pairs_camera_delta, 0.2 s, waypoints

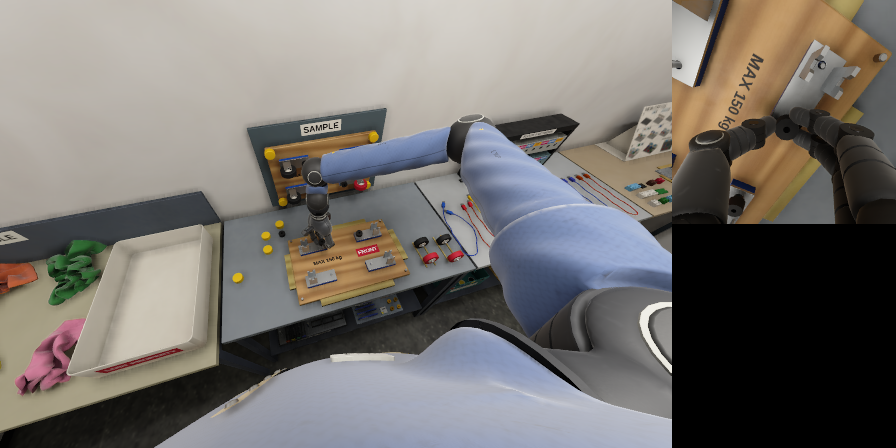R -60 77 955, 1 61 79, -67 -58 45, 16, tips 0 -20 176, 15 16 177, -15 22 178. Camera 865, 0 -61 -79

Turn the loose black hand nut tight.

position x=-2 y=-1 z=+1 rotation rx=+0.5 ry=+12.5 rz=+16.3 grip=-15 thumb thumb_x=+0 thumb_y=+18 thumb_z=-7 index index_x=+0 index_y=-10 index_z=-4 middle middle_x=+0 middle_y=-12 middle_z=-4
